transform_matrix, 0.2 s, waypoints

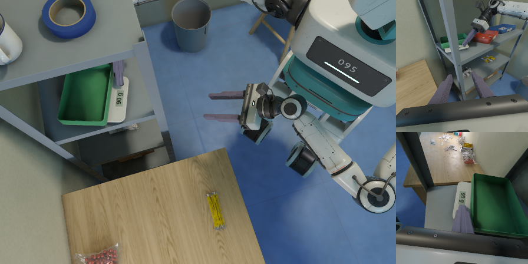R 461 -562 855, 59 43 -68, 59 -81 1, 0. L 361 -253 893, 35 -80 -48, -91 -41 3, 60. Camera 705 -44 1791, -26 -20 -94, -61 79 0
right matrix: 0.547 0.590 0.594 0.461 0.408 -0.808 0.426 -0.562 0.731 0.009 -0.683 0.855; gripper: 0.000
left matrix: 0.224 -0.911 0.346 0.361 -0.431 -0.411 -0.803 -0.253 0.874 0.030 -0.485 0.893; gripper: 0.060

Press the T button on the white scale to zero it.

right matrix: 0.555 0.590 0.586 0.460 0.409 -0.807 0.426 -0.562 0.725 0.003 -0.689 0.843
left matrix: 0.224 -0.911 0.346 0.362 -0.432 -0.411 -0.803 -0.254 0.874 0.031 -0.486 0.892
